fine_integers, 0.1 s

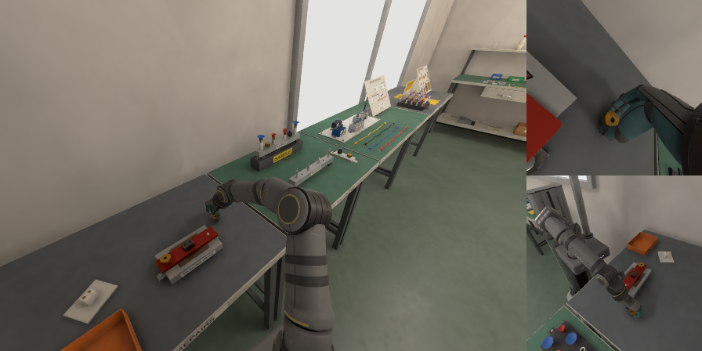R 606 -41 14, 0 1 -100, 98 20 0, 22, tips 12 21 104, 18 54 105, 4 55 105. Base. Camera 14 111 626, 69 -44 -58, -54 -84 0
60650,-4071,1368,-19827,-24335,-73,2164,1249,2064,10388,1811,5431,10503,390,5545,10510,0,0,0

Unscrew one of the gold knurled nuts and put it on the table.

60647,-4065,1379,-19816,-24352,-59,614,1268,3098,10138,1725,4826,10350,406,5151,10367,-6,-2,-1
